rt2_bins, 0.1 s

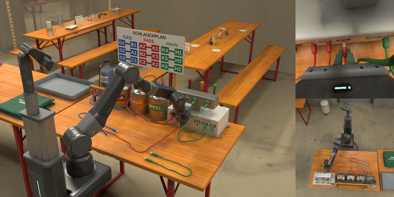R 687 -299 66, 43 1 -90, 1 -100 0, 15. Base. Camera -946 -1061 1099, 76 48 -43, 53 -85 -1

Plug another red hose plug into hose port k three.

0 130 128 128 128 127 128 255 128 128 128
